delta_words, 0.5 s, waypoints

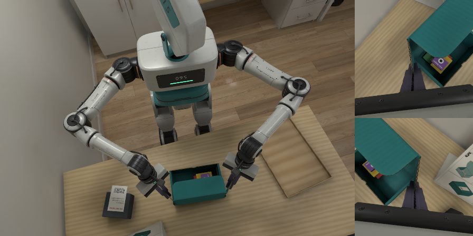R -122 1034 119, 31 90 -30, -69 0 -72, 2. L 154 1034 157, -21 90 -37, -86 0 51, 2. Base. Camera 1174, -7 90 43, 100 7 0

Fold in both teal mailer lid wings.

R right 16 down 2 near 4 cw 21 close 2 L left 14 down 2 near 9 tipnear 1 ccw 21 close 2 B500500500
